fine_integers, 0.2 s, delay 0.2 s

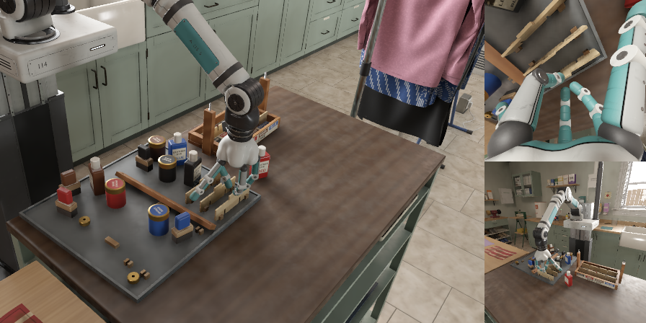R 718 68 960, -1 0 -100, 100 -1 -1, 15, tips 0 -15 146, 110 -36 132, 9 13 147, -9 13 146, -113 -37 129. Base. Camera 1215 -725 1683, -43 70 -57, 82 57 9
71801,6835,95955,-22267,-22084,118,1503,0,-1515,14628,10978,-3578,13198,941,1300,14705,-889,1251,14637,-11305,-3689,12893,0,0,0

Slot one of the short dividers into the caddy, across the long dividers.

71735,6783,95367,-22388,-22042,22,1530,0,-1571,14661,11208,-3679,12902,975,1274,14676,-896,1259,14635,-11252,-3710,12861,3,-3,-1
